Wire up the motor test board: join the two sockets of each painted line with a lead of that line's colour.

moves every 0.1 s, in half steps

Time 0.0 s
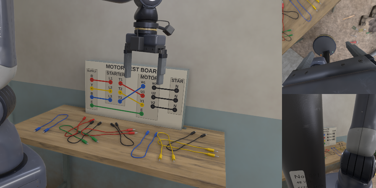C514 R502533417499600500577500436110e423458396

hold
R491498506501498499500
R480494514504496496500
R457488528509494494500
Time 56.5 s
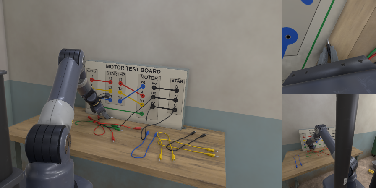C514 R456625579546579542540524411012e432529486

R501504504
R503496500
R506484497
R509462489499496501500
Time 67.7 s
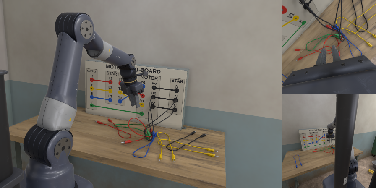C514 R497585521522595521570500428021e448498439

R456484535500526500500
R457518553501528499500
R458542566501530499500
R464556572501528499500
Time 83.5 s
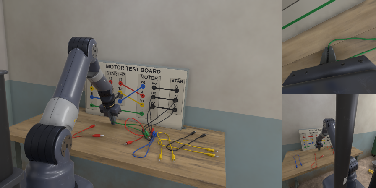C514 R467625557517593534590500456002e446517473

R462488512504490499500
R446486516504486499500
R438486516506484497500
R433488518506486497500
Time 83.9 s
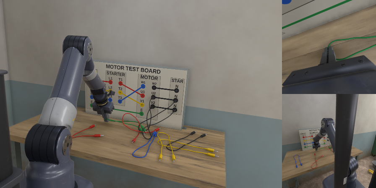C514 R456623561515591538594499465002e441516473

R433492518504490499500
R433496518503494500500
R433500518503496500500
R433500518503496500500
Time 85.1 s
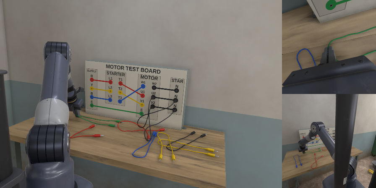C514 R411623574513588545596499473002e420522479

R435500516503496500500
R433498518503496500500
R435498516503498500500
R443500514503498500500
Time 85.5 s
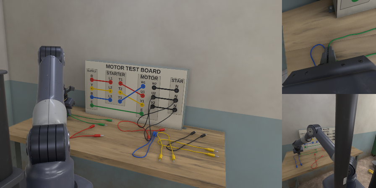C514 R397624578513587547597499475002e413527481

R456500509503498500500
R473498507503498500526
R489496503
R497498500500500500500
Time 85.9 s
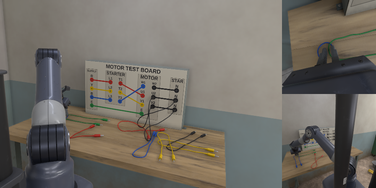C514 R392624579513587548597499476021e409530482

hold
hold
hold
R503494497
R503476497
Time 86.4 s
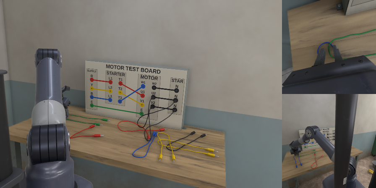C514 R392624579513587548597499476028e409530482

R501454499
R500424497
R500404497
R500414497
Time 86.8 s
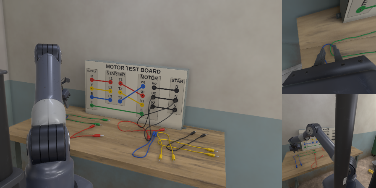C514 R392609579513587548597499476028e411524478

R501442499
R501470499
hold
hold
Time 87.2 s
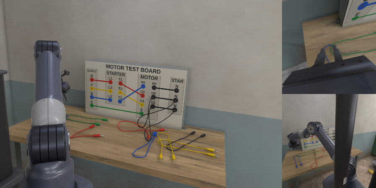C514 R392601579513587548597499476028e412522476

hold
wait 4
R517498492500502500500
R537498483499504501500
R562498472499506501500
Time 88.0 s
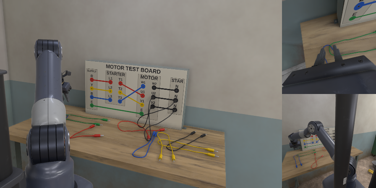C514 R395601578513587547597499474028e413520475

R582500461496508501500
R595500454496510501500
R599500453496510501500
R601500451496510501500
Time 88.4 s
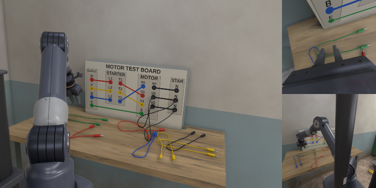C514 R415602569515588544595500468028e422512468

R604500451494510503500
R601500454494510503500
R604502451494512500500
R604502451494512500500
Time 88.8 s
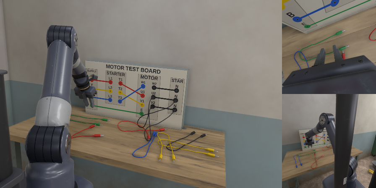C514 R437602558517590539592500460028e431507462

R602502453496510501500
R602502453496510501500
R601502451496512501500
R595502454496510501500
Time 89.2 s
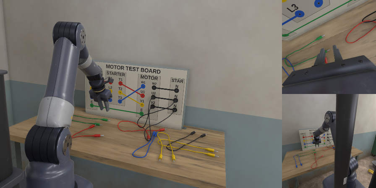C514 R459603548519592535588500453028e439504456

R588502458496510501500
R565502470496508501500
R541500479
R521500490500502500500
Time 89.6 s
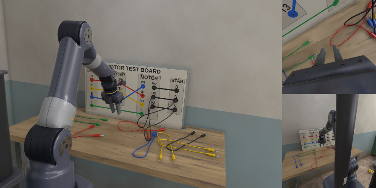C514 R474603541519593532586500449028e445503453

hold
hold
R500498497
R501500499500500500497
R503510503499498501500
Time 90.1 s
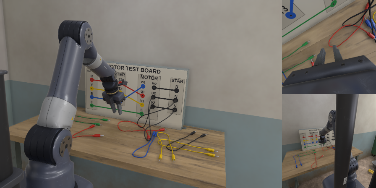C514 R475604541519593532586500448028e445503453

R507526510499494501500
R513546516497490500500
R517562520496488501500
R515564519497490503500
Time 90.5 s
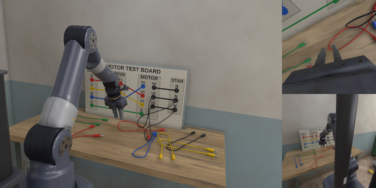C514 R477613544516594531589500454025e448508461

R513558513499492501500
R506542509
R501534501500498500500
R500524497
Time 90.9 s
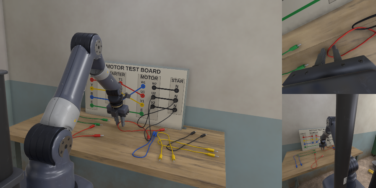C514 R478624547514594530590500457025e451513467

R500514497
hold
hold
R500498497500500500475
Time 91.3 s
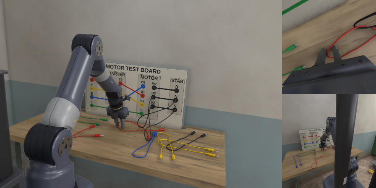C514 R478626546514594530590500457025e451514468

hold
hold
hold
hold
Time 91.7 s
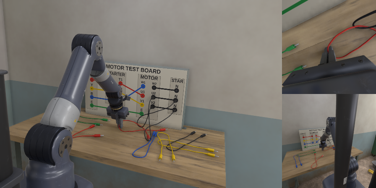C514 R478626546514594530590500457002e451514468

hold
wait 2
R494498489500504500500
R486496477500508500500
R475494460500514500500
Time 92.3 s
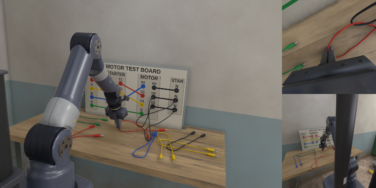C514 R476625543516594530589500454002e450512467

R468492445500520500500
R462492436500524500500
R460492433500524500500
R460492430500526500500
